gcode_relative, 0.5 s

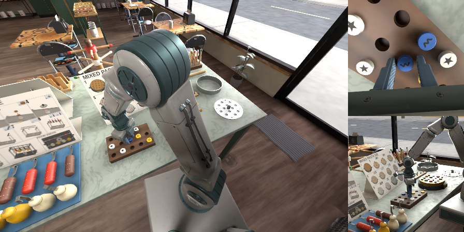R 378 254 41, -1 0 -100, 80 -60 -1, 34. Camera -3 127 626, 61 -19 -77, -30 -95 0

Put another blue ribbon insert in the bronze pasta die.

G91 G1 X0.0 Y0.3 Z1.3 A-0.1 B0.1 C0.0 S10.4
